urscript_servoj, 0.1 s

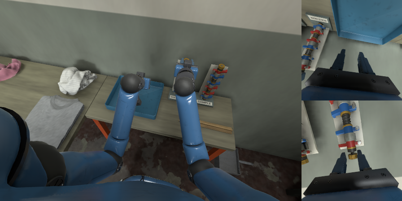R joints -26 20 108 -30 -60 24, 682 -25 287, 96 -1 -27, 1 100 0, 35. L joints -7 11 125 -5 -91 5, 585 169 200, 71 0 -71, 1 100 0, 40. Torso joints 601. Base. Camera 100 17 756, 56 13 -82, 23 -97 0
servoj([-0.4612, 0.3548, 1.8886, -0.5317, -1.0390, 0.4219]) # right
rq_move(160) # right
servoj([-0.1304, 0.1845, 2.1889, -0.0879, -1.5901, 0.0861]) # left
rq_move(146) # left
set_torso([0.601])
set_base([0.000, 0.000, 0.0000])

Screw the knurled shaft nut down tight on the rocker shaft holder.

servoj([-0.4361, 0.3978, 1.8170, -0.5139, -1.0063, 0.4191]) # right
servoj([-0.1309, 0.1856, 2.1859, -0.0884, -1.5891, 0.0865]) # left
set_base([0.000, 0.000, -0.0001])
